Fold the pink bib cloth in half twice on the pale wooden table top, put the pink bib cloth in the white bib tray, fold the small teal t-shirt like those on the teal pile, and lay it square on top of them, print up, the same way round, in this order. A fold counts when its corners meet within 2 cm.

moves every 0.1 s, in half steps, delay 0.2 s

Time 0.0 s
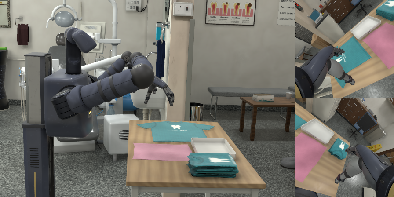C512 R516593686500600500600500499096t515488623i521606624m504606625r487607622l472604602e497551605 L499604803500600500400500501096t515512623i521394624m504394625r487393622l472396602e419610814

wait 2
R497504503505500504500
R491508505509502510500e501506492
R484512508516504515500e499506487
R478514512521506522500e499508482
R471516518529508529500e499514476
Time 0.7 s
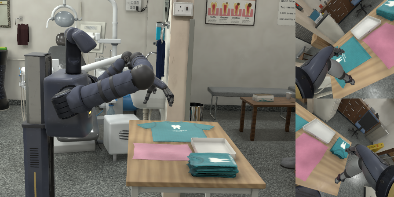C512 R515594687495600505600505498096t515488623i521606624m504606625r487607622l472604602e497552604 L500604803500600500400500501096t515512623i521394624m504394625r487393622l472396602e419610814

R466514521535512536500e499518471
R458510524541514543500e498522467
R454500529545520549500e498526462
R451488530548524556500e495528459
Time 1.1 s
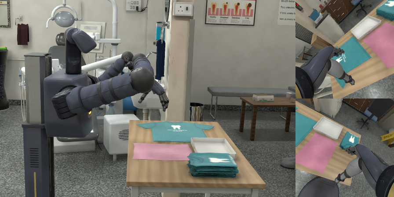C512 R507598692473592529595530494096t515488623i521606624m504606625r487607622l472604602e496556598 L499604803500600500400500501096t515512623i521394624m504394625r487393622l472396602e419610814

R451474530553530565500e492532456
R458456528554536574500e489532452
R471440525556540581500e487536452
R486424518557546588500e484538450
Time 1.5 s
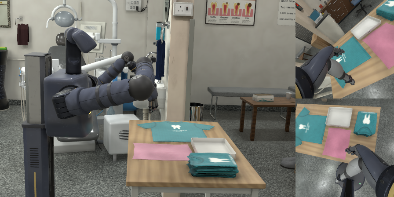C512 R495592701449555567571570496096t515488623i521606624m504606625r487607622l472604602e495562589 L500604803500600500400500501096t515512623i521394624m504394625r487393622l472396602e419610814

R506412507556550596500e479538446
R531406493555552602500e475540445
R559408477555554609500e472540447
R585418457555556613500e467540448
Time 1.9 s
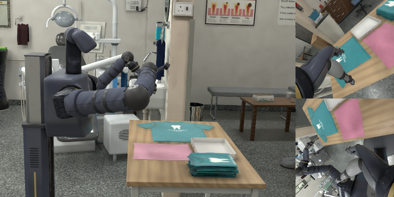C512 R495572705465487593512598518096t515488623i521606624m504606625r487607622l472604602e490570577 L499604803500600500400500501096t515512623i521394624m504394625r487393622l472396602e419610814

R606436435556556618500e462540446
R621460415558556618500
R628490399558556618500
R627520385556554618500
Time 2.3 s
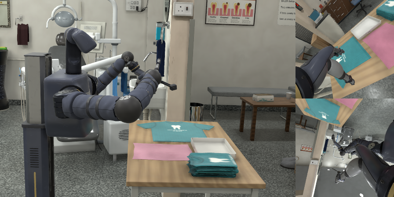C512 R517554693537449578454562563096t515488623i521606624m504606625r487607622l472604602e482578566 L499604803500600500400500501096t515512623i521394624m504394625r487393622l472396602e419610814

R617550373556554616500
R599578368555556613500
R577600365555556609500e452528465
R550616367554558602500e451528467
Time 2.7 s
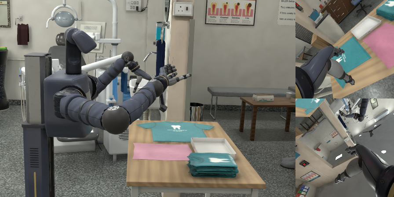C512 R546563665594488532466486593096t515488623i521606624m504606625r487607622l472604602e472583556 L500604803500600500400500501096t515512623i521394624m504394625r487393622l472396602e419610814

R523626373550558596500
R498624383544556589500
R478622396540554583500
R462614407534554574500
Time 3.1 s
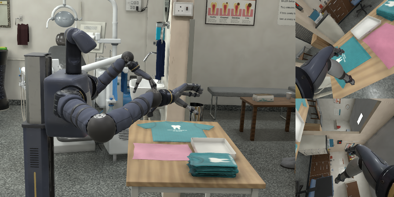C512 R555591636584554500533448579096t515488623i521606624m504606625r487607622l472604602e461588550 L500604803500600500400500501096t515512623i521394624m504394625r487393622l472396602e419610814

R449602419529550568500
R441586433523546561500
R440572445519542553500
R443560455514536545500
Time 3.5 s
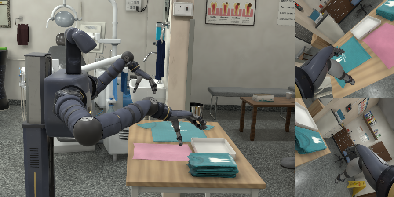C512 R544617616541591494583465543096t515488623i521606624m504606625r487607622l472604602e452588546 L500604803500600500400500501096t515512623i521394624m504394625r487393622l472396602e419610814

R448548464511530537500
R457534474508524529500
R466524482505516524500
R479514489503510514500
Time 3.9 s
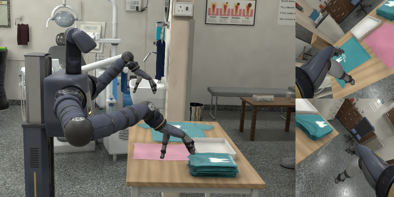C512 R530629607509600498598491516096t515488623i521606624m504606625r487607622l472604602e446588544 L499604803500600500400500501096t515512623i521394624m504394625r487393622l472396602e419610814

R490506494501506507500
hold
hold
hold
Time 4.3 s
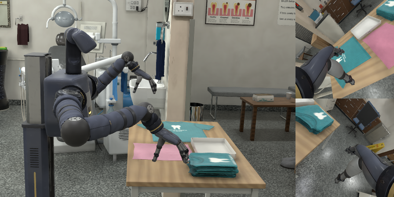C512 R526632604500600500600500509096t515488623i521606624m504606625r487607622l472604602e445588544 L499604803500600500400500501096t515512623i521394624m504394625r487393622l472396602e419610814

hold
L501502498
L503506497497498501500
L504512495493496501500e506510496
L507518492491496501500e507518494
L511524489488496502500e507520492
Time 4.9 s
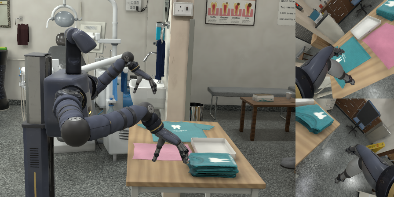C512 R526632604500600500600500509096t515488623i521606624m504606625r487607622l472604602e446588544 L500605803499600499400499500096t515512623i521394624m504394625r487393622l472396602e419611813

L514528486488494504500e512522492
L518530482486494503500e515526491
L521534474483494504500e518530488
L524538469481494505500e521532485
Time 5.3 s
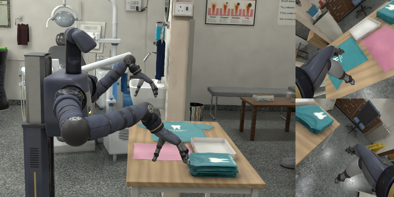C512 R526632605500600500600500509096t515488623i521606624m504606625r487607622l472604602e446588544 L503610800498599490400497496096t515512623i521394624m504394625r487393622l472396602e422616812

L528538462481494505500e524534484
L534540453479494504500e531536482
L538540444478496506500e537538478
L542538435478498506500e543536474
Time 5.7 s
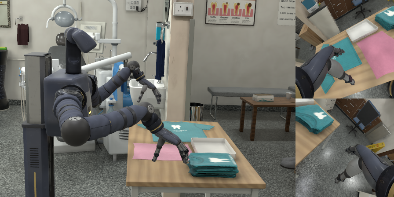C512 R526632605500600500600500509096t515488623i521606624m504606625r487607622l472604602e446588544 L508619791495597475401493493096t515512623i521394624m504394625r487393622l472396602e428623808

L544534423478498506500e548534472
L546530413480500507500e553532470
L546524402480502507500e561528467
L546518393482504508500e564524464
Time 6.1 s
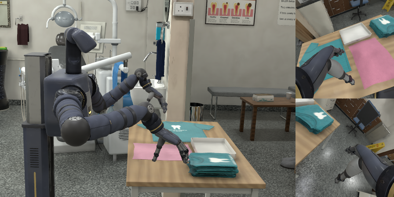C512 R526632605500600500600500509096t515488623i521606624m504606625r487607622l472604602e446588544 L518627775490591459401486493096t515512623i521394624m504394625r487393622l472396602e439631802

L545512384484506508500
L542506377486508507500
L536500370489508506500e576506457
L529492365493510506500e578496458
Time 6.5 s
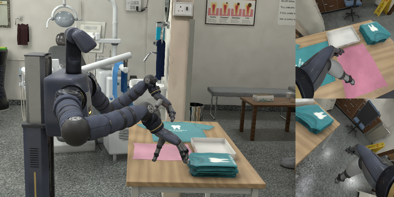C512 R526632605500600500600500509096t515488623i521606624m504606625r487607622l472604602e446588544 L528630750482584448402478499096t515512623i521394624m504394625r487393622l472396602e454635794

L523488365496512505500e579486454
L515484363499512502500e578480452
L505484366504510502500e576472451
L497484369506510500500e572464450
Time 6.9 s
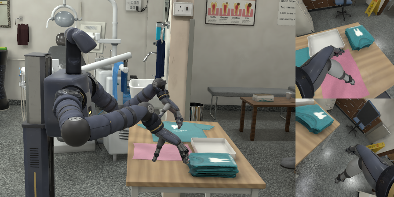C512 R526632605500600500600500509096t515488623i521606624m504606625r487607622l472604602e446588544 L533628720473581447404474509096t515512623i521394624m504394625r487393622l472396602e472632783

L491486378510510497500e568458450
L486488386513510495500e565452451
R500500500 L481492397516508493500e561448451
L479496407516508493500e554444453
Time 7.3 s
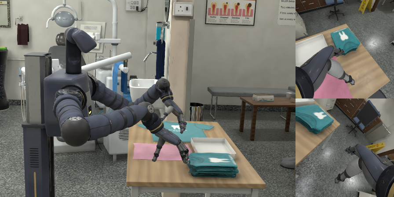C512 R526632604500600500600500509096t515488623i521606624m504606625r487607622l472604602e446588544 L532625692470584455405473515096t515512623i521394624m504394625r487393622l472396602e488622772

L477500417517506490500e547440454
L479504431520504489500e541436456
L480508442520504489500e535438456
L483510452519502486500e528442462
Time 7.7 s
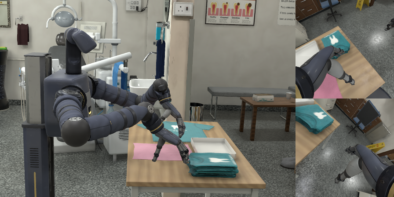C512 R526632604500600500600500509096t515488623i521606624m504606625r487607622l472604602e446588544 L528625673473591469404477516096t515512623i521394624m504394625r487393622l472396602e499609762

L488512461517500485500e523442464
L492512471517500485500e519444464
L496512479517500485500e515448469
L497512486514500486500e511456474
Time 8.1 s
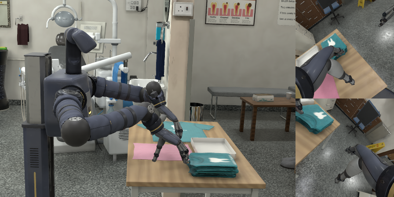C512 R526632604500600500600500509096t515488623i521606624m504606625r487607622l472604602e446588544 L525628663483597483402485515096t515512623i521394624m504394625r487393622l472396602e504596753

L500510489513498488500e508460475
Re500506500 L501508492512498487500e505460476
L503506497509500489500e505464483
L503506499507500492500
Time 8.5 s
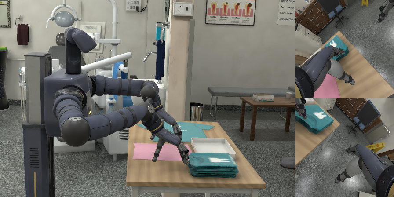C512 R526632604500600500600500509096t515488623i521606624m504606625r487607622l472604602e446588544 L525631661493600494401494513096t515512623i521394624m504394625r487393622l472396602e506587747

L504504502507498494500e502484490
L502502501504498495500
hold
hold
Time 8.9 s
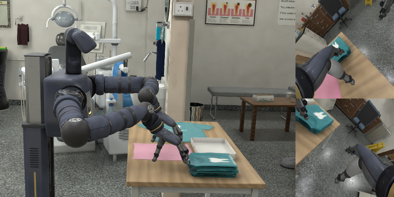C512 R526632604500600500600500509096t515488623i521606624m504606625r487607622l472604602e446588544 L526632661499600500401499512096t515512623i521394624m504394625r487393622l472396602e507583745

hold
hold
B500500502
B500500507
B500500514
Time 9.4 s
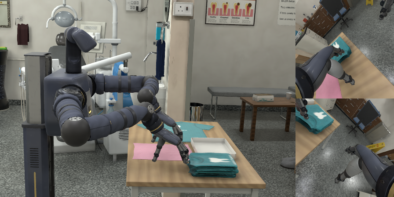C512 R526632605500600500600500509096t515488623i521606624m504606625r487607622l472604602e446588544 L526632660500600500401500511096t515512623i521394624m504394625r487393622l472396602e506583745

B500500521
R501500503 L501500503 B500500528
B500500534
B500500539
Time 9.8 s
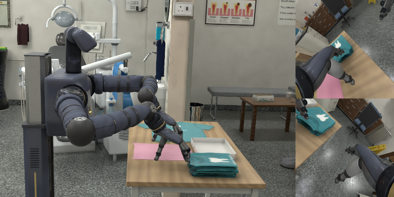C512 R530632610500600500599500514096t515488623i521606624m504606625r487607622l472604602e454588546 L527632666500600500400500507096t515512623i521394624m504394625r487393622l472396602e502583751

L499500502 B500500545
R499500502 B500500551
B500500556
R499498502498498499500 L499500502 B500500560
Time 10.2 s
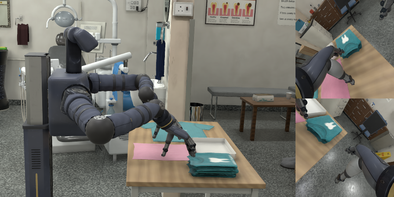C512 R538632627500600500596500526096t515488623i521606624m504606625r487607622l472604602e472588554 L528632682500600500400500494096t515512623i521394624m504394625r487393622l472396602e492583764

R499498502 B500500564
R499500502500500500500 B500500568
B500500572
B500500576
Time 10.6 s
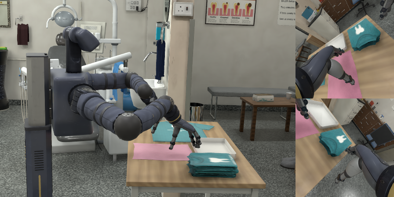C512 R545632653500600500589500545096t515488623i521606624m504606625r487607622l472604602e495588570 L525632705500600500403500475096t515512623i521394624m504394625r487393622l472396602e474583779

L499500502 B500500578
R499498502 B500500580
B500500581
B500500583
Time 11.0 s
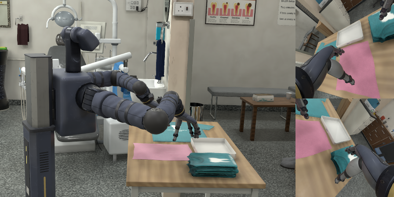C512 R547632686500600500577500564096t515488623i521606624m504606625r487607622l472604602e519588594 L516632732500600500412500453096t515512623i521394624m504394625r487393622l472396602e448583792

B500500584
B500500584
B500500583
B500500582
